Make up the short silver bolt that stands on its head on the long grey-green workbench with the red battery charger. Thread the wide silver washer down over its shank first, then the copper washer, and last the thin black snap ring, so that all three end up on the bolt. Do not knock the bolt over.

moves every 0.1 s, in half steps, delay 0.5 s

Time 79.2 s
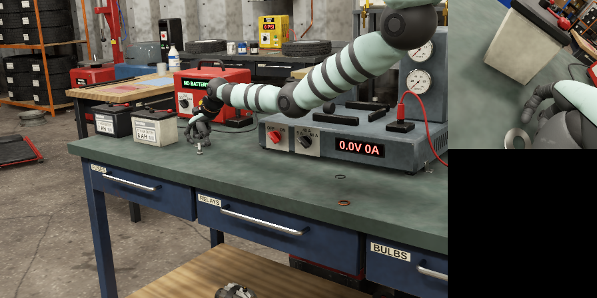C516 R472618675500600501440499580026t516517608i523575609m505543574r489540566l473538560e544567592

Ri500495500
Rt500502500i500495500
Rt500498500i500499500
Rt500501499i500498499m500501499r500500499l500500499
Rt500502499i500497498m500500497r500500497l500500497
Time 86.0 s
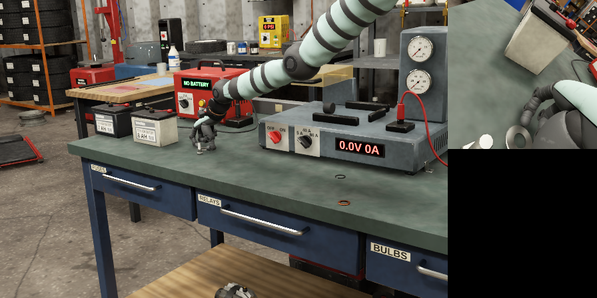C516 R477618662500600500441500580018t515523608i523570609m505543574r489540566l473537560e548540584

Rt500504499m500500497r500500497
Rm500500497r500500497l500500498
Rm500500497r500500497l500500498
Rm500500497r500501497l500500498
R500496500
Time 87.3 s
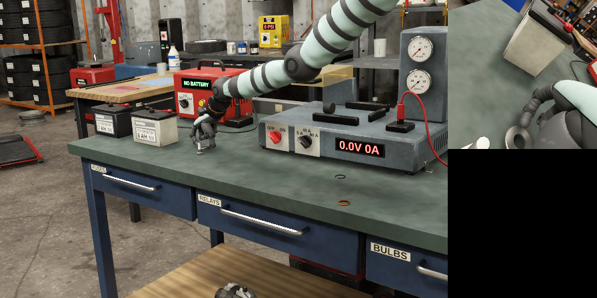C516 R477615662500600500441500580018t515523608i523569609m505544565r488542558l473538553e549542583

R493456459
R496476477
R498492492
R500500500
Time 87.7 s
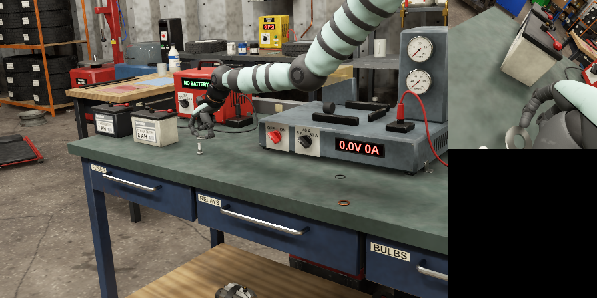C516 R476604656500600500441500580018t515523608i523569609m505544565r488542558l472539552e552549575

hold
hold
hold
hold
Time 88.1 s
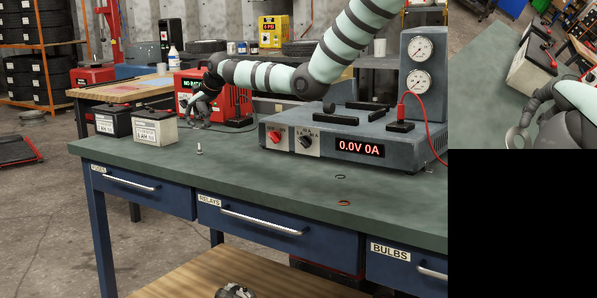C516 R475596649500600500441500580018t515523608i523569609m505544565r488542558l472539552e552551571

R501500503
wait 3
R497528496
R497554494
R499556493
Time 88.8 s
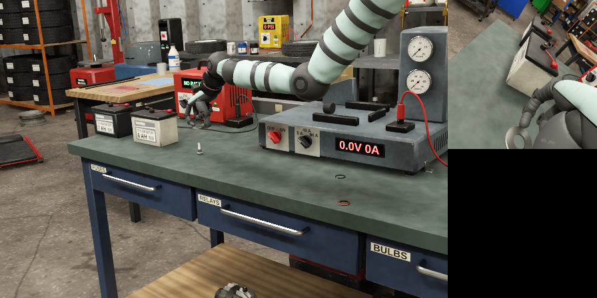C516 R475596649500600500441500580018t515523608i523569609m505544565r488542558l472539552e551551571

R500540500
R499532502
R500530500
R501532498
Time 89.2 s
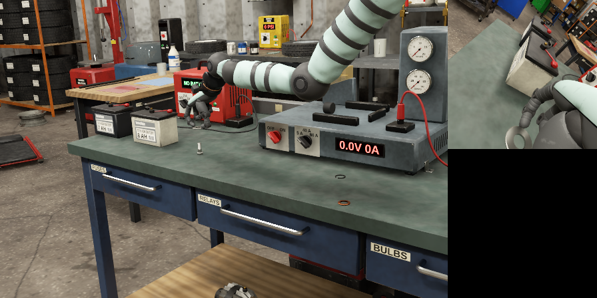C516 R475600649500600500441500580018t515523608i523569609m505544565r488542558l472539552e552552571

R500534500
R500524500
R500514500
hold
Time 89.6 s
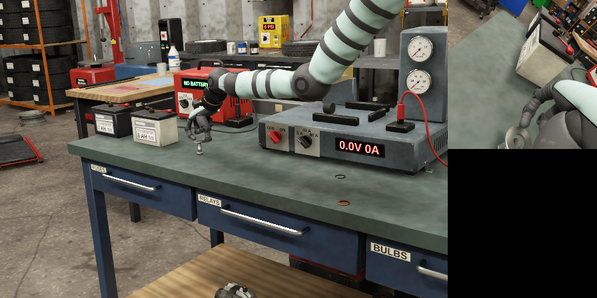C516 R475609649500600500440500580018t515523608i523569609m505544565r488542558l472539552e552552571

hold
hold
hold
hold
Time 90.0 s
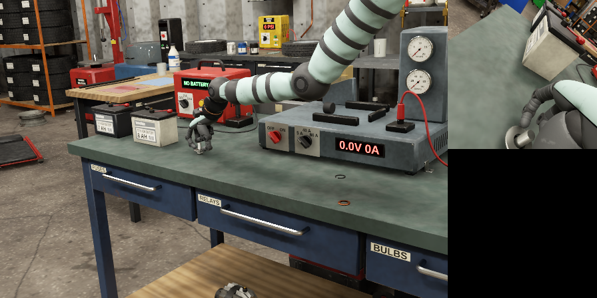C516 R475615648500600500441500580018t515523608i523569609m505544565r488542558l472539552e552551572

hold
Rt500501500i500498499
Rt500499500i500499500
Ri500501500
Rt500499500
Rt500498500i500504500m500500502r500499502l500499502
Rt500497500i500505500m500499505r500499505l500499504
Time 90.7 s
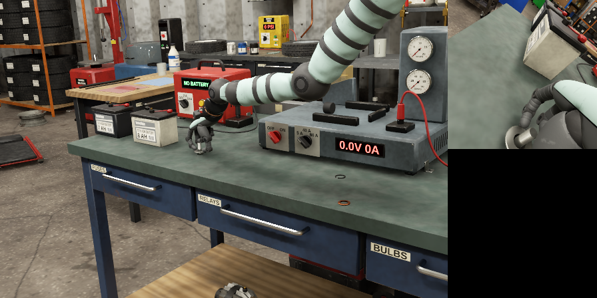C516 R475616648500600500441500580018t515523608i523569609m505544565r488542558l472539552e552551572

Rt500497500m500500506r500499506l500499505
Rm500500506r500499505l500499505
Rm500500504
Rr500500502
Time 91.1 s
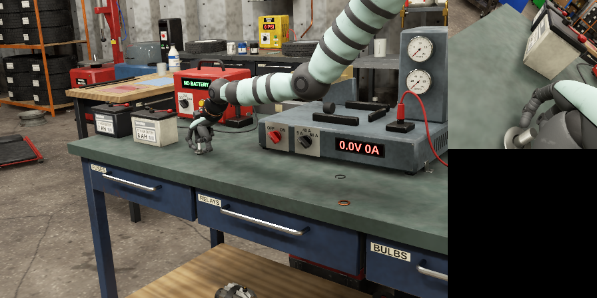C516 R475616648500600500441500580020t515522608i523570609m505544565r488542558l473539552e552551572

Rm500500501
Rm500500501
hold
R500494500
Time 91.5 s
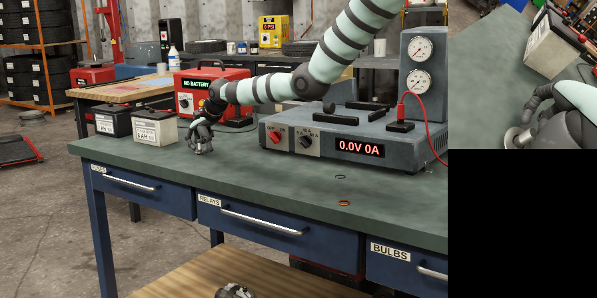C516 R475616648500600500441500580025t515519608i523574610m505544573r489540565l473537559e552551572

R500480500l500500501
R500464500
R500448500
R500448500
R499458502
R500474500
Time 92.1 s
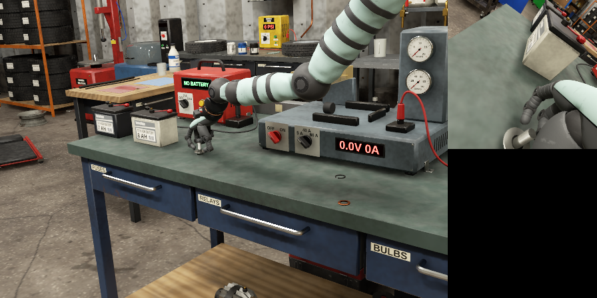C516 R475614648500600500441500580025t515519608i523574610m505544574r489540565l473537559e552552571

hold
R500500500
hold
hold
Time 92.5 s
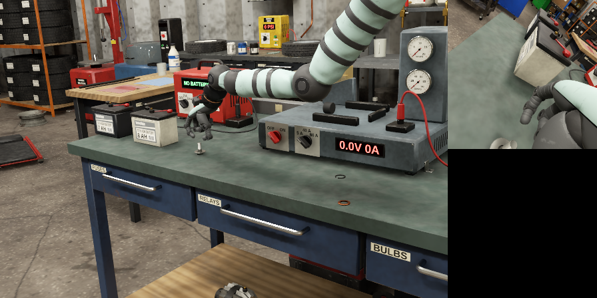C516 R475604648500600500441500580025t515519608i523574610m505544574r489540566l473537560e552552571

B498501500
B492504500
R501500498 B482509500
B473513500
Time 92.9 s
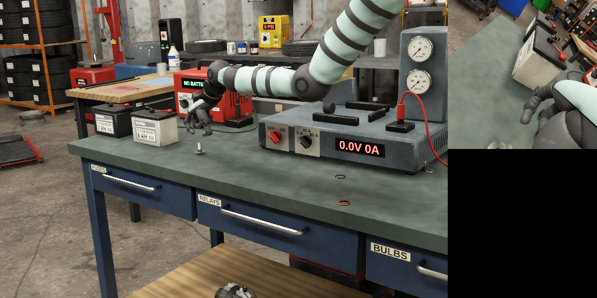C516 R475602648500600500441500580025t515519608i523574610m505544574r489540565l473537560e552552571

B465517500
B457521499
B451525499
B446527500
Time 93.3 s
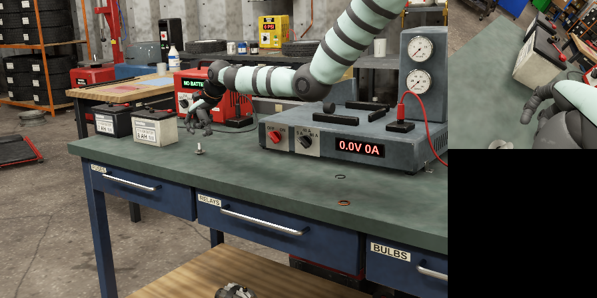C516 R476602645500600500441500580025t515519608i523574610m505544574r489540566l473537560e553552567

B443528500
B441529499
B441530499
B441529500
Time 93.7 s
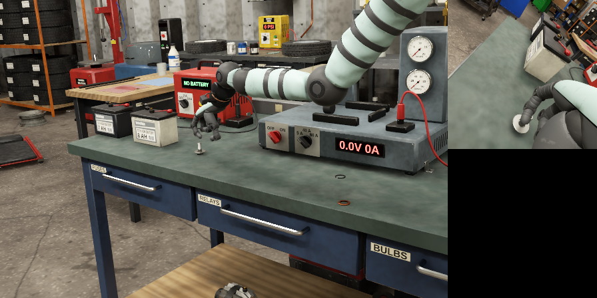C516 R484602626500600500441500581025t515519608i523574610m505544574r489540566l473537560e561552548

B443528500
B447526499
B452524499
B458521500
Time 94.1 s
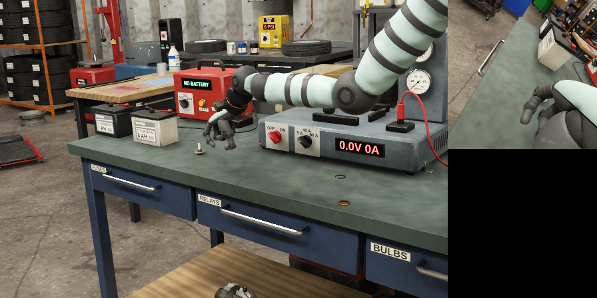C516 R495602600500600500441500581025t515519608i523574610m505544574r489540566l473537560e572552522

B466517500
B474513500
B483508500
B492504500
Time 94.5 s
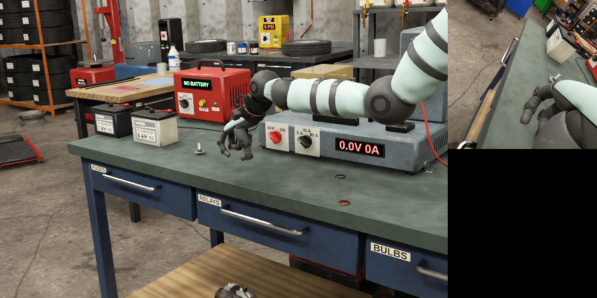C516 R505602575500600500441500581025t515519608i523574610m505544574r489540566l473537560e582552497

hold
hold
hold
hold
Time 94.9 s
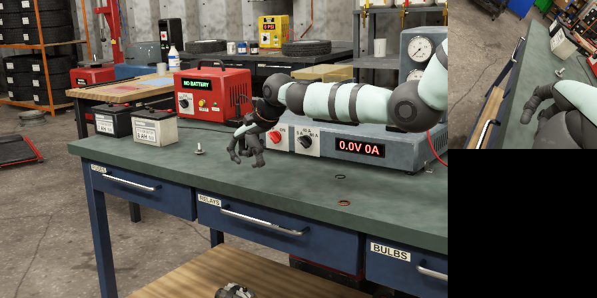C516 R510602562500600500441500581025t515519608i523574610m505544574r489540566l473537560e587552485

R530504482500504500500t500501500i500499500
R562508466500506500500t500502500
R583516452500508500500t501505500i500496499m500500498r500500498l500500498
R587512454500510500500t500501500i500499500m500500501r500500501l500500499
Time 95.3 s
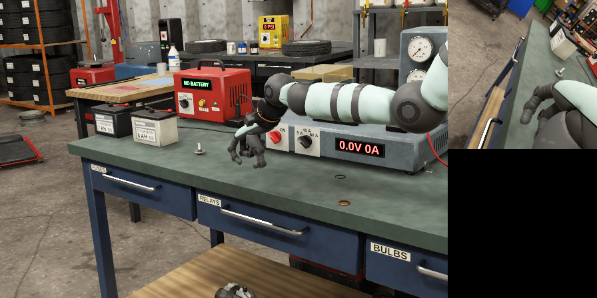C516 R510602562500600500441500581025t515519608i523574610m505544574r489540566l473537560e587552484

R589512451500510500500m500500501l500500501
R589514451501510498500l500500501
R589514451501510498500
R589514451498510499500
